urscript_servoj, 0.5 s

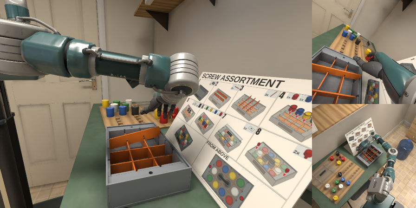R joints 65 72 -69 52 139 -90 -95, 490 -460 988, 2 29 -96, 30 91 29, 23, tips 65 68 104, 17 122 115, 2 89 127, -13 61 113, -23 46 89. Torso joints 737. Base. Camera 284 -881 1162, 42 88 -25, 91 -42 3
servoj([1.1277, 1.2503, -1.2088, 0.9152, 2.4271, -1.5745, -1.6540])
rq_move(194)
set_thumb([0.065, 0.068, 0.104])
set_index([0.017, 0.122, 0.115])
set_middle([0.002, 0.089, 0.127])
set_ring([-0.013, 0.061, 0.113])
set_little([-0.023, 0.046, 0.089])
set_torso([0.737])
set_base([0.000, 0.000, 0.0000])

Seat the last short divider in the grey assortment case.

servoj([1.1302, 1.2464, -1.2085, 0.9076, 2.4252, -1.5783, -1.6554])
rq_move(224)
set_thumb([0.057, 0.088, 0.085])
set_index([0.017, 0.102, 0.125])
set_middle([0.004, 0.105, 0.126])
set_ring([-0.017, 0.118, 0.115])
set_little([-0.040, 0.113, 0.094])
set_base([0.000, 0.000, -0.0001])
